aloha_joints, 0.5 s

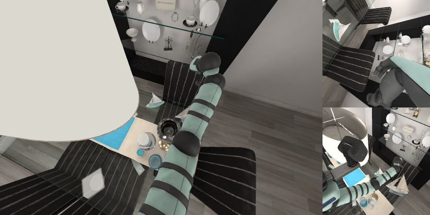R joints 7 56 61 -38 -70 -45, 770 -28 1323, 49 -48 -73, 49 84 -23, 52, tips 15 14 124, 24 80 126, 5 81 125, -14 81 122, -35 81 109. Torso joints 539. Base. Camera 257 22 1803, 40 16 -90, 36 -93 0
[0.123, 0.976, 1.062, -0.663, -1.225, -0.777, 0.54, 0.015, 0.014, 0.124, 0.024, 0.080, 0.126, 0.005, 0.081, 0.125, -0.014, 0.081, 0.122, -0.035, 0.081, 0.109, 0.539, 0.000, 0.000, 0.000]

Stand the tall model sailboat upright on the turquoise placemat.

[0.123, 0.977, 1.060, -0.659, -1.223, -0.781, 0.54, 0.015, 0.013, 0.124, 0.023, 0.081, 0.126, 0.005, 0.081, 0.125, -0.014, 0.081, 0.122, -0.035, 0.081, 0.109, 0.539, -0.092, 0.003, 0.000]
